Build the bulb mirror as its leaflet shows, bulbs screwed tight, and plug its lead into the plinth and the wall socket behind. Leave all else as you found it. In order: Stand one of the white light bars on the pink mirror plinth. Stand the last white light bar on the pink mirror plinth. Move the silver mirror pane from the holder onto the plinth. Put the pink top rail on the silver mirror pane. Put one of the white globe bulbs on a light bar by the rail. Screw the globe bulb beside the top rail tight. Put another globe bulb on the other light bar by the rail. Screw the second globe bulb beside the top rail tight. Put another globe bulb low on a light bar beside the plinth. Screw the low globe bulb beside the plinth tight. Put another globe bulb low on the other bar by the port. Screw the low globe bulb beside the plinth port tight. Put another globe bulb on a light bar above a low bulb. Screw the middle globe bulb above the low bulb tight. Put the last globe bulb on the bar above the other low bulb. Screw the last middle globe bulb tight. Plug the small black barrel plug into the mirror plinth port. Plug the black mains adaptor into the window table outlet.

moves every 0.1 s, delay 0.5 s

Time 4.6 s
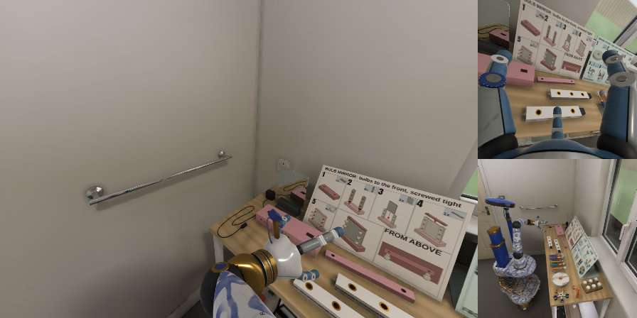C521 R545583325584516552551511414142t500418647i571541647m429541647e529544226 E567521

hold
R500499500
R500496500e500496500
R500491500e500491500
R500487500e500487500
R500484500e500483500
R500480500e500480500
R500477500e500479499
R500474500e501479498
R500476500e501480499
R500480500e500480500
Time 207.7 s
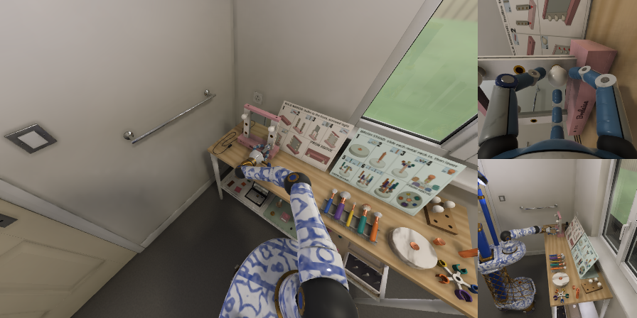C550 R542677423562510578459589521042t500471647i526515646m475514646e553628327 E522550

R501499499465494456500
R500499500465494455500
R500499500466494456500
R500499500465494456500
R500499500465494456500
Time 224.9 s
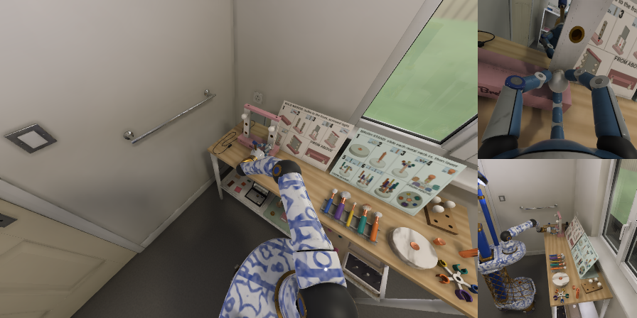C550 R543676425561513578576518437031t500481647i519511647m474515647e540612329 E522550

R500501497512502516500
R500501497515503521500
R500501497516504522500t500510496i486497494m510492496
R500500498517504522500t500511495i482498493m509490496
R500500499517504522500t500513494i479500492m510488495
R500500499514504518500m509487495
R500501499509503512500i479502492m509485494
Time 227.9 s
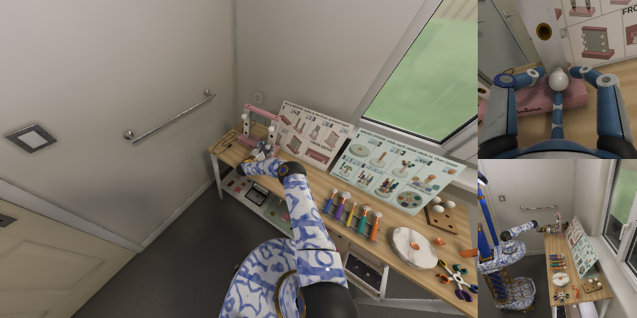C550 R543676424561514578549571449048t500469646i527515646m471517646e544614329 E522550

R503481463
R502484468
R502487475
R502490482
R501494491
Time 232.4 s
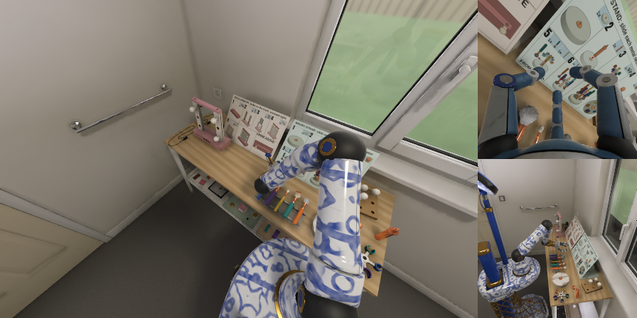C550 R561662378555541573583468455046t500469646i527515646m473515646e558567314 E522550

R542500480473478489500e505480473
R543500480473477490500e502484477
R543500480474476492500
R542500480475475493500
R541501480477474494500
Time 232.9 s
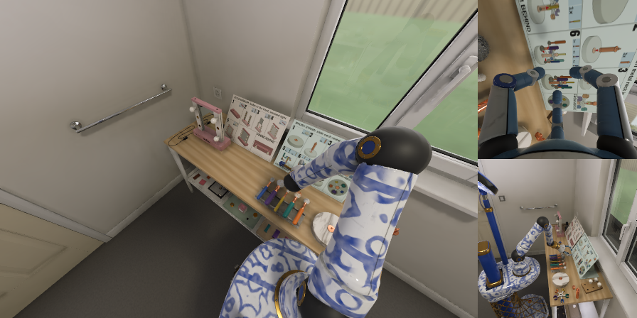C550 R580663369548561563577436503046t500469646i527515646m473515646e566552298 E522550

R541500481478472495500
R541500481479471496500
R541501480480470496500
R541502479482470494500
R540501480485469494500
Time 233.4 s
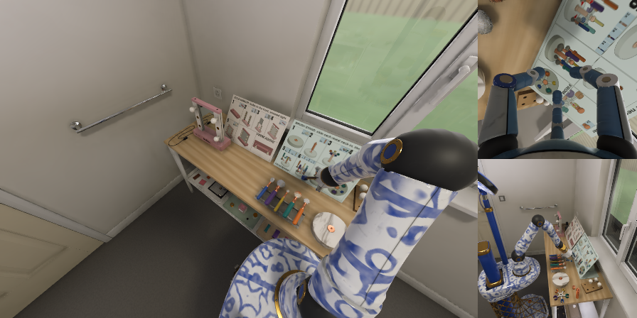C550 R605664356534582545545443569046t500469646i527515646m473515646e567544287 E522550

R539501481486467494500
R538501481487467495500e525510496
R534502483487468497500e524513499
R532501485486468500500e525516500
R529501487486468503500e527520502
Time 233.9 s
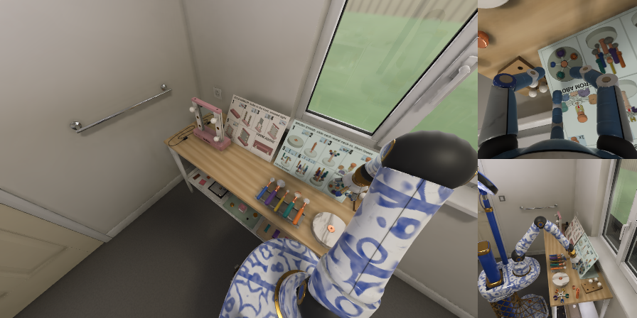C550 R627665344521593528491473596046t500469646i527515646m473515646e570547289 E522550

R526502491486470506500
R524506501488475506500
R523512512492482505500
R519517522496490503500
R516518527
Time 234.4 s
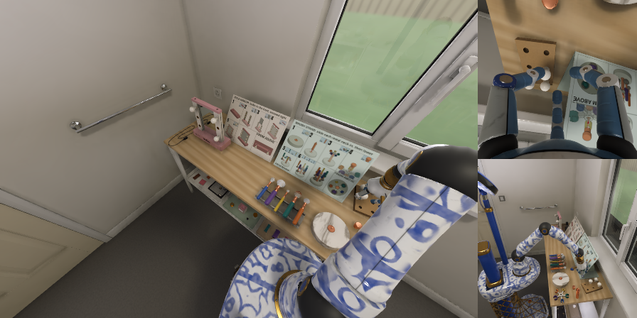C550 R647665334511598514434497575046t500469646i527515646m473515646e585553288 E522550

R512516526
R509512520
R505507511
R502502504
hold
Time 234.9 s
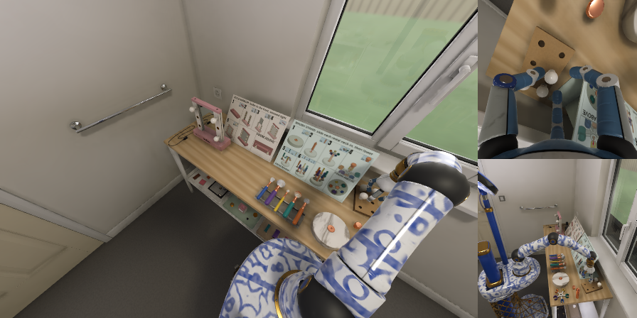C550 R658671338499600499412500547046t500469646i527515646m473515646e599572294 E522550

hold
R499507500500500501500
R498514501499500502500
R499517501
R500516501
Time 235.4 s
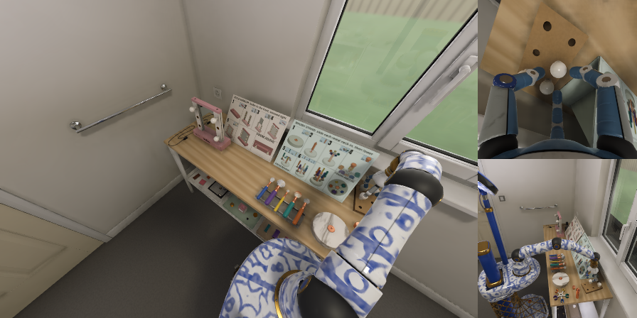C550 R662675346500600500412500548046t500469646i527515646m473515646e603584298 E522550

R499514499
R500509500
R500505500
hold
hold
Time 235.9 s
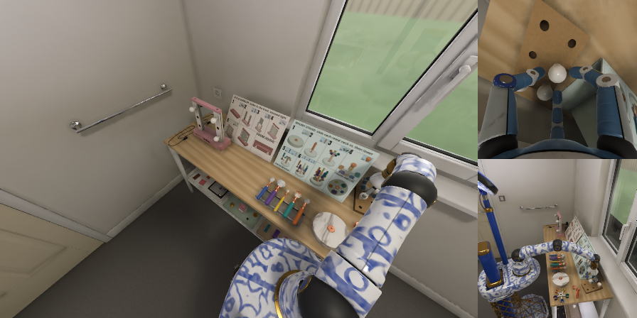C550 R662681346498600499412499548046t500469646i527515646m473515646e604588299 E522550

hold
R500500500t500504500i497499500m504498500
R500501500
Rt500504500i497499500m504498500
Rt500504500i497498500m504498500
Rt500504500i497498500m504498500
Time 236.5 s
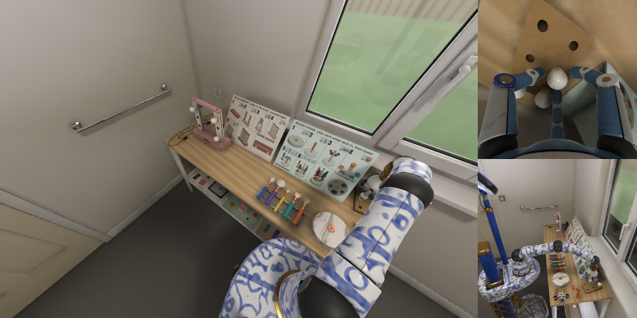C550 R661685346498600499412499548046t500469646i527515646m473515646e604590300 E522550

Rt500504500i497498500m504498500
Rt500504500i497498500m504498500
Rt500499500i500500501m500499500
Rt500503498i495497498m505497497
R500499500t500508497i489494495m510494495
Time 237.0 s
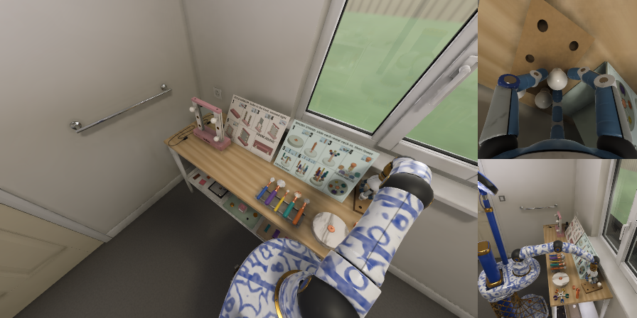C550 R662685346498600499412499548035t500475646i523513646m478513646e604590300 E522550

R500494500t500511496i486493494m513493494
R500487500i487493494
R500480499
R500475500
R500475500
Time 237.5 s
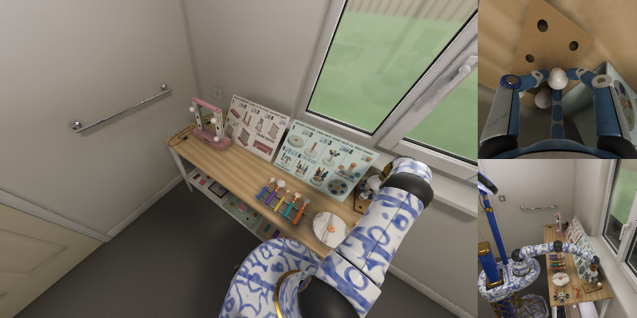C550 R661685346498600499412499548031t500477646i522512646m481511646e604590300 E522550

R501479500
R501488500
R500496500
hold
hold
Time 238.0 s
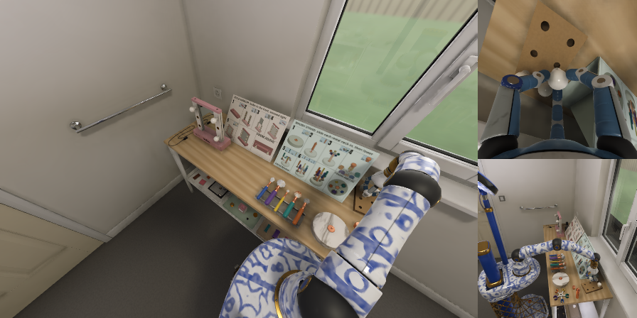C550 R661676346498600499412499548029t500478646i521512646m481511646e603586299 E522550

R494497488
R488494476
R482490465
R476488463502502499500
R465484481511509493500
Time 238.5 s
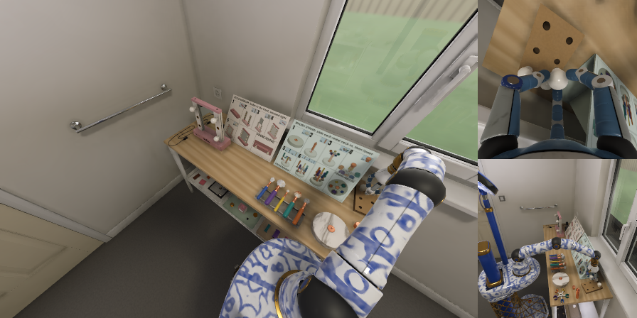C550 R662671346498600499412499548029t500478646i521512646m481511646e603583298 E522550

R455481503519516488500
R447482517519520491500
R444485523517520496500
R443489527516518499500
R444491527515516500500
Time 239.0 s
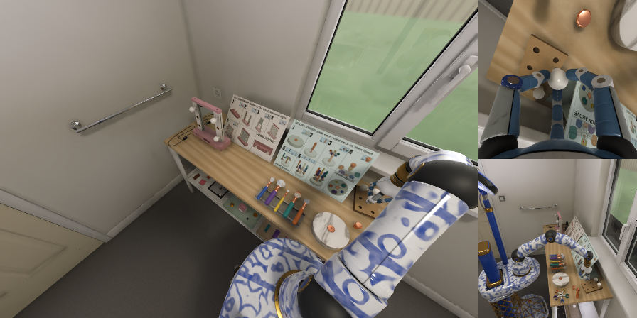C550 R652667332501600504414499550029t500478646i521512646m482511646e597565290 E522550

R443493528518515499500i488492494m512494495
R442495528521514497500
R442496527523513496500e482496502
R443497527524512496500e489503510
R443499527526512496500e490510523
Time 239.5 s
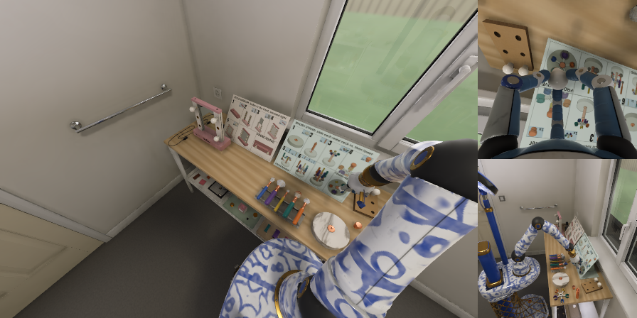C550 R623659344521592533436487576029t500478646i521512646m482511646e575543281 E522550

R441501529527511497500
R441502529527509499500
R442504529527508500500
R441506529528507500500
R443508529527506501500
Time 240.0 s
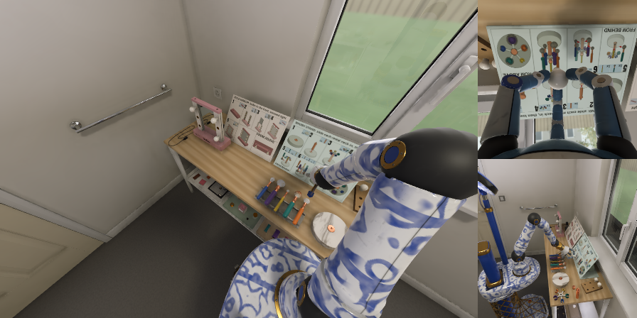C550 R592656360538571560455457579029t500478646i521511646m482511646e561540283 E522550

R446510527526505503500e468554542
R450511525525504504500e469555534
R459512521522502504500
R466511518519501504500i486493493m510494495
R472510515516500504500
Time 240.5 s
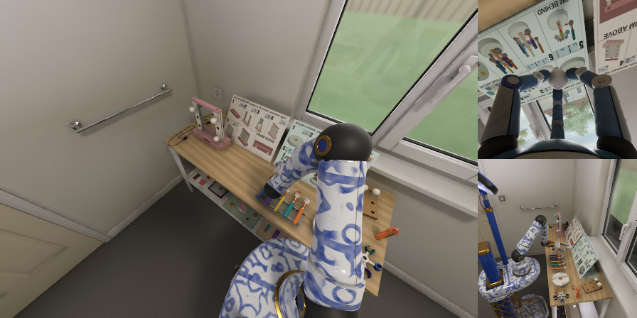C550 R560657376551535579467423555029t500478646i521511646m482511646e550556306 E522550

R479509511513500504500
R489506506
hold
hold
hold
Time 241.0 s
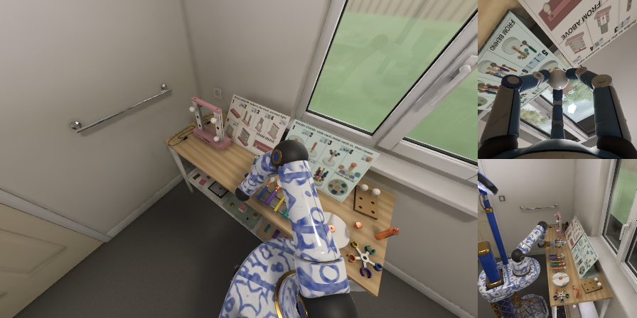C550 R537661388555505583476405522029t500478646i521512646m482511646e534582322 E522550

hold
hold
hold
R501499501501500500500
hold
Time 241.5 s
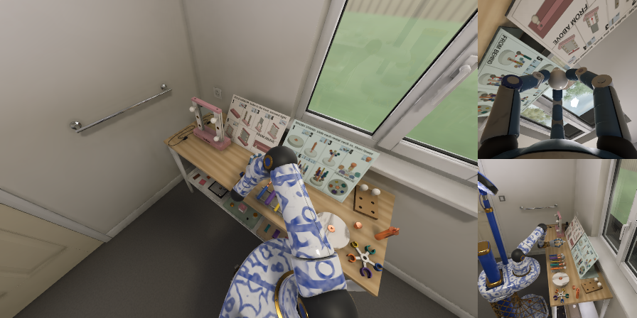C550 R533663390555500583479403513029t500478646i521512646m482511646e529590324 E522550

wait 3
B500504500
B501509500
B501514500
B501519500
B501523500
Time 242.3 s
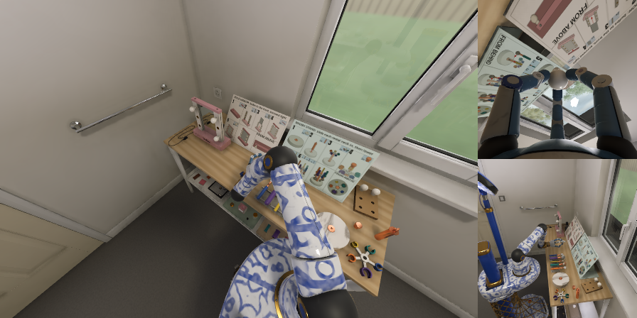C550 R533663390555499584479403513029t500478646i521512646m482511646e529590324 E522550

B502527500
B502531499
R500500500 B502536499
B502539500
B503542500
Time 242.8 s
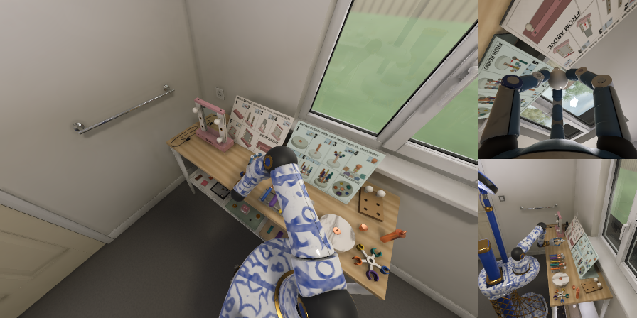C550 R533663390555499584479403513029t500478646i521512646m482511646e530590324 E522550

B503545499
B503547499
B503549500
B503550500
B503551499
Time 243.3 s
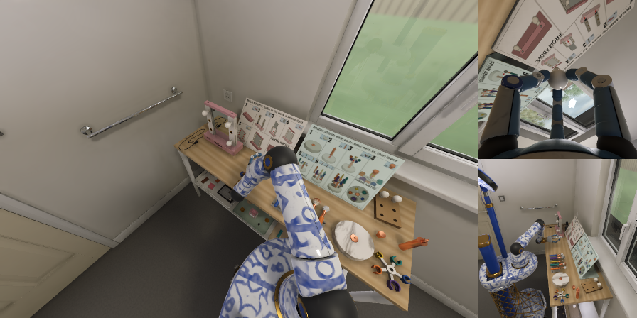C550 R533663390555499584479403513029t500478646i521512646m482511646e531590323 E522550

B504553499
B504552500
B503552500
B503551499
B503550499
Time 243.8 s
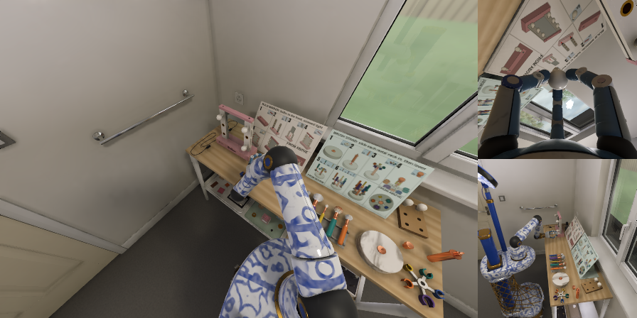C550 R533663390555499584479403513029t500478646i521512646m482511646e532590323 E522550

B503548500
B503546500
B503544499
B502540499
B502537500
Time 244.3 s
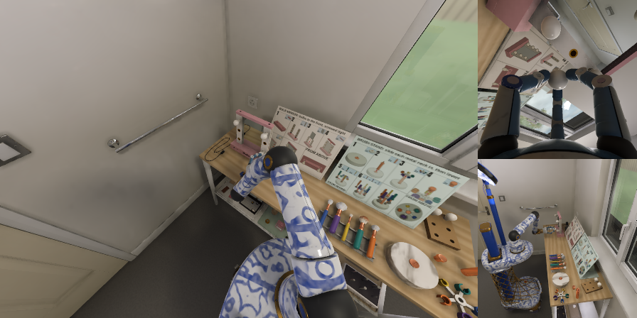C550 R533663390555499584479403513029t500478646i521512646m482511646e529590324 E522550

B502534500
B502531500
B502526500
B501521500
B501517500
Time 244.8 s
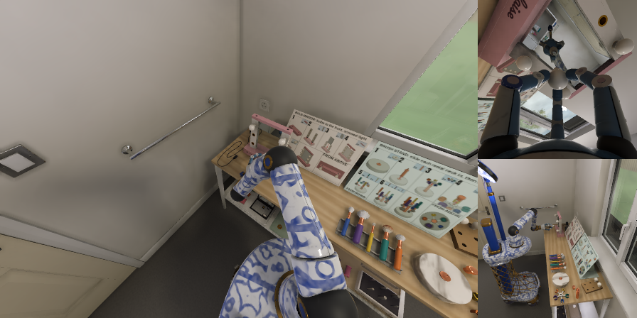C550 R533663390555499583479403513029t500478646i521512646m482511646e531590323 E522550

B501512500
B500507500
Rt501509496i487492493m510495496
hold
hold
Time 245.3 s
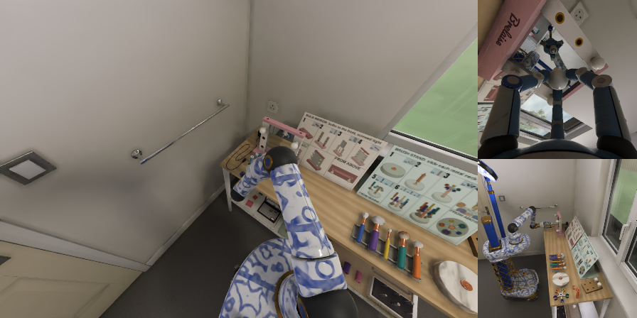C550 R533663390555499583479403513029t500478646i521512646m482511646e530590324 E522550

R499505509
R498512520
R497517527
R496519531500499500500
R497518530
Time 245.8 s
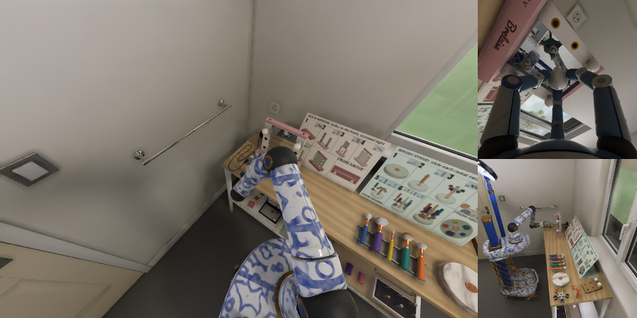C550 R533663390555499584479403513029t500478646i521512645m482511646e529590324 E522550

R497516527499498500500
R497514522
R497511518
R499505510
R500501502
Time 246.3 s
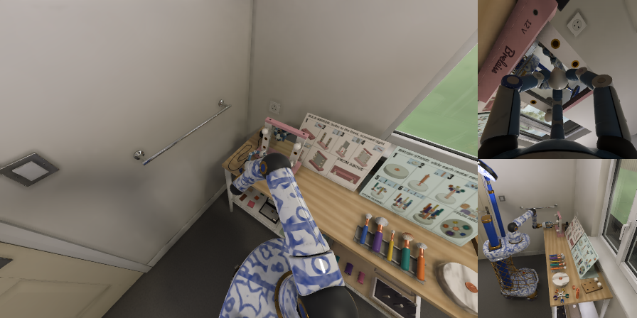C550 R532671403555498583479403512029t500478646i521512645m482511646e527599326 E522550

hold
R500500500
hold
R501501502
R502501504
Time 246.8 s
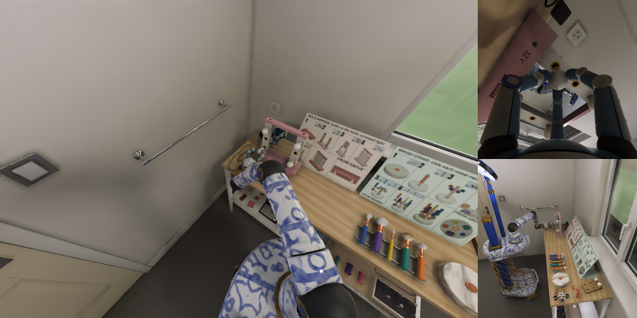C550 R531677413554499584478403513029t500478646i521512645m482511646e526609327 E522550

R503501504
R504501504
R504501504
R503500504
R503500504
R503500504
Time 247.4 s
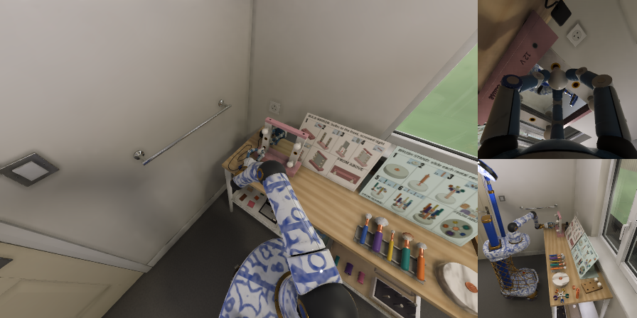C550 R531677414554499584478403513029t500478646i521512645m482511646e526610327 E522550

R503500504
R503499504
R500500500
hold
hold
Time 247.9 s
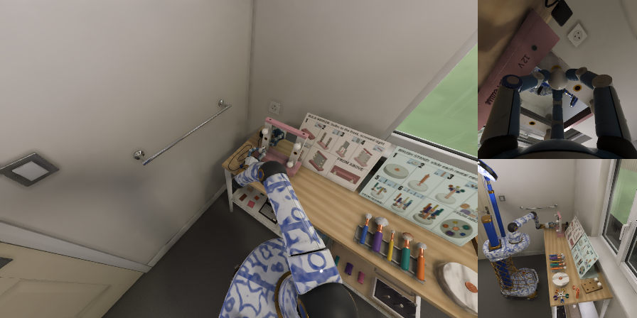C550 R533677416554499584478403513029t500478646i521512645m482511646e527611327 E522550

hold
hold
hold
R500500500515500519500
R500500501530500538500t501508497i486492493m510494496
